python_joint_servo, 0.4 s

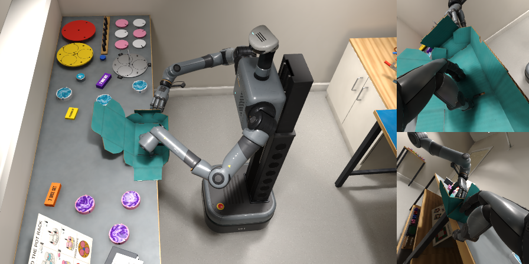R joints 0 51 -11 115 106 -46 -60, 502 -161 889, 25 52 -82, 34 74 58, 49, tips 17 11 124, 26 75 124, 6 78 125, -15 79 121. L joints 35 35 -34 97 72 -74 -39, 565 70 869, 2 0 -100, -14 99 0, 61, tips 17 -8 124, 27 -85 125, 6 -86 125, -16 -86 121. Torso joints 656. Base. Camera 523 1170 2408, -11 -61 -79, -99 11 5
right.servo_j([-0.008, 0.884, -0.183, 2.006, 1.853, -0.806, -1.052])
right.gripper.move(0.049)
right.move_thumb(0.017, 0.011, 0.124)
right.move_index(0.026, 0.075, 0.124)
right.move_middle(0.006, 0.078, 0.125)
right.move_ring(-0.015, 0.079, 0.121)
left.servo_j([0.619, 0.609, -0.597, 1.690, 1.259, -1.296, -0.681])
left.gripper.move(0.061)
left.move_thumb(0.017, -0.008, 0.124)
left.move_index(0.027, -0.085, 0.125)
left.move_middle(0.006, -0.086, 0.125)
left.move_ring(-0.016, -0.086, 0.121)
torso.move(0.656)
base.move(0.000, 0.000, 0.000)

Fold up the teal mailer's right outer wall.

right.servo_j([0.273, 0.941, -0.389, 1.959, 1.746, -0.935, -0.889])
right.gripper.move(0.047)
right.move_thumb(0.016, 0.015, 0.123)
right.move_index(0.027, 0.079, 0.125)
right.move_middle(0.006, 0.080, 0.125)
right.move_ring(-0.016, 0.079, 0.121)
left.servo_j([0.609, 0.602, -0.605, 1.657, 1.265, -1.283, -0.714])
left.gripper.move(0.064)
left.move_thumb(0.016, -0.006, 0.124)
left.move_index(0.027, -0.086, 0.125)
left.move_middle(0.006, -0.087, 0.124)
torso.move(0.654)
